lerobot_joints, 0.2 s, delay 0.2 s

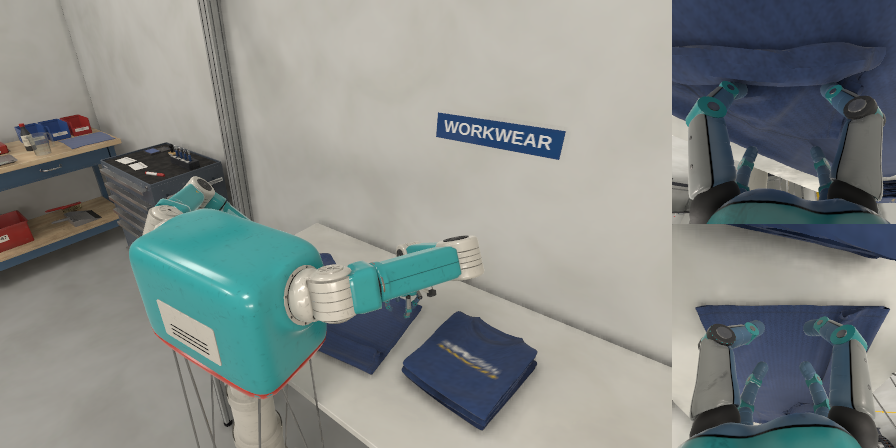R joints 79 52 -99 93 93 -55 -80, 472 -229 130, 1 10 -99, -70 71 7, 60, tips 0 -37 123, 37 0 123, 0 36 123, -37 0 123. L joints 71 54 -111 93 -74 42 45, 381 264 37, -19 -23 -95, 97 8 -21, 101, tips 0 57 123, 58 0 123, 0 -57 123, -57 0 123. Torso joints 561. Base. Camera -490 -671 1014, 71 51 -48, 56 -83 -4
{"right_j1.pos": 79.0, "right_j2.pos": 52.3, "right_j3.pos": -99.3, "right_j4.pos": 93.0, "right_j5.pos": 93.0, "right_j6.pos": -55.2, "right_j7.pos": -80.0, "right_grip.pos": 47, "right_thumb_x.pos": 0.0, "right_thumb_y.pos": -36.7, "right_thumb_z.pos": 123.3, "right_index_x.pos": 36.7, "right_index_y.pos": 0.0, "right_index_z.pos": 123.0, "right_middle_x.pos": 0.0, "right_middle_y.pos": 36.3, "right_middle_z.pos": 123.2, "right_ring_x.pos": -36.6, "right_ring_y.pos": 0.0, "right_ring_z.pos": 123.0, "left_j1.pos": 71.3, "left_j2.pos": 54.2, "left_j3.pos": -110.6, "left_j4.pos": 92.8, "left_j5.pos": -73.5, "left_j6.pos": 41.9, "left_j7.pos": 44.9, "left_grip.pos": 80, "left_thumb_x.pos": 0.0, "left_thumb_y.pos": 57.4, "left_thumb_z.pos": 123.4, "left_index_x.pos": 57.5, "left_index_y.pos": 0.0, "left_index_z.pos": 123.5, "left_middle_x.pos": 0.0, "left_middle_y.pos": -57.2, "left_middle_z.pos": 123.2, "left_ring_x.pos": -57.5, "left_ring_y.pos": 0.0, "left_ring_z.pos": 123.4, "t1.pos": 560.6, "forward.pos": 0.0, "left.pos": 0.0, "turn_left.pos": 0.0}

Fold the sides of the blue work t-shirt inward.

{"right_j1.pos": 79.0, "right_j2.pos": 52.3, "right_j3.pos": -99.3, "right_j4.pos": 93.0, "right_j5.pos": 93.0, "right_j6.pos": -55.2, "right_j7.pos": -80.0, "right_grip.pos": 47, "right_thumb_x.pos": 0.0, "right_thumb_y.pos": -35.9, "right_thumb_z.pos": 123.5, "right_index_x.pos": 36.0, "right_index_y.pos": 0.0, "right_index_z.pos": 123.0, "right_middle_x.pos": 0.0, "right_middle_y.pos": 36.4, "right_middle_z.pos": 123.1, "right_ring_x.pos": -36.0, "right_ring_y.pos": 0.0, "right_ring_z.pos": 123.0, "left_j1.pos": 70.1, "left_j2.pos": 55.0, "left_j3.pos": -108.7, "left_j4.pos": 88.5, "left_j5.pos": -70.4, "left_j6.pos": 44.6, "left_j7.pos": 38.7, "left_grip.pos": 80, "left_thumb_x.pos": 0.0, "left_thumb_y.pos": 57.6, "left_thumb_z.pos": 123.4, "left_index_x.pos": 57.3, "left_index_y.pos": 0.0, "left_index_z.pos": 123.3, "left_middle_x.pos": 0.0, "left_middle_y.pos": -57.5, "left_middle_z.pos": 123.2, "left_ring_x.pos": -57.3, "left_ring_y.pos": 0.0, "left_ring_z.pos": 123.3, "t1.pos": 560.6, "forward.pos": 0.0, "left.pos": 0.0, "turn_left.pos": 0.0}
